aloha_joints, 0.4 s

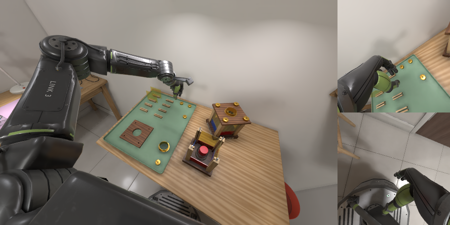R joints -35 14 -5 41 -93 8 -133, -63 -311 445, 37 52 -77, -38 -67 -64, 96, tips 15 -12 123, 21 106 124, 4 106 125, -13 107 122, -28 104 102. L joints 109 34 -121 92 72 -46 61, 591 142 1006, 0 -1 -100, -99 16 0, 20, tips 15 -29 124, 24 -64 126, 7 -65 125, -10 -40 66, -21 -39 59. Torso joints 456. Base. Head 19 48. Camera 95 25 1424, 63 22 -74, 32 -95 0
[1.906, 0.588, -2.110, 1.612, 1.256, -0.803, 1.070, 0.21, 0.015, -0.029, 0.124, 0.024, -0.064, 0.126, 0.007, -0.065, 0.125, -0.010, -0.040, 0.066, -0.021, -0.039, 0.059, -0.615, 0.240, -0.079, 0.722, -1.623, 0.146, -2.320, 1.00, 0.015, -0.012, 0.123, 0.021, 0.106, 0.124, 0.004, 0.106, 0.125, -0.013, 0.107, 0.122, -0.028, 0.104, 0.102, 0.456, 0.000, 0.000, 0.000, 0.329, 0.837]

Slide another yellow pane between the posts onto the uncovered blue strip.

[1.839, 0.720, -2.115, 1.433, 1.412, -0.690, 0.708, 0.21, 0.015, -0.029, 0.124, 0.024, -0.064, 0.126, 0.007, -0.065, 0.125, -0.010, -0.040, 0.066, -0.021, -0.039, 0.059, -0.616, 0.240, -0.078, 0.721, -1.621, 0.146, -2.324, 1.00, 0.015, -0.012, 0.123, 0.021, 0.106, 0.124, 0.004, 0.106, 0.125, -0.013, 0.107, 0.122, -0.028, 0.104, 0.102, 0.456, 0.000, 0.000, 0.000, 0.328, 0.837]
